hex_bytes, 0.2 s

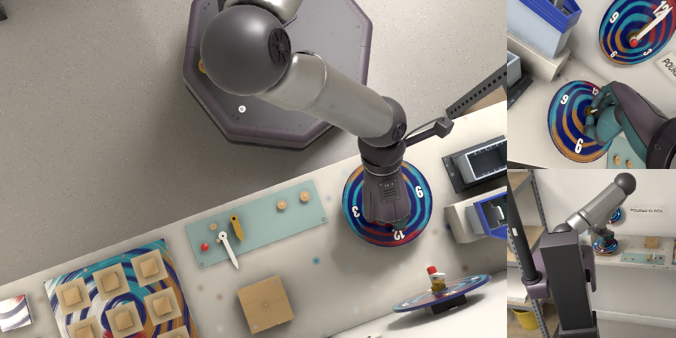R 242 1270 101, 1 100 0, 25 0 -97, 8, tips 17 31 107, 18 61 108, 7 45 63, -10 41 57, -22 41 52. Base. Camera 1320, 1 99 13, 100 -1 0

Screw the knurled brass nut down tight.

7FC7F98017FB7F9BF8FFF8008008008008008008008008008008008007FC80A7F3800800800
